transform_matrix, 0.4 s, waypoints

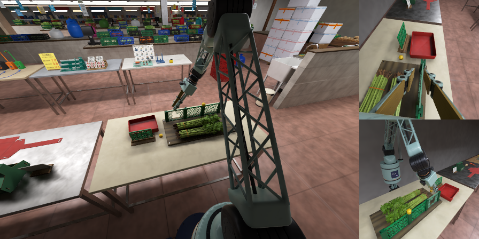R 884 15 182, 0 56 -83, 100 -1 -1, 34. Camera 59 189 797, 71 -19 -68, -25 -97 0
matrix: 0.014 1.000 -0.001 0.884 0.830 -0.011 0.557 0.015 0.557 -0.009 -0.830 0.182; gripper: 0.034

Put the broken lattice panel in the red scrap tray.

matrix: 0.003 1.000 0.000 0.900 0.827 -0.002 0.562 0.001 0.562 -0.001 -0.827 0.135; gripper: 0.020
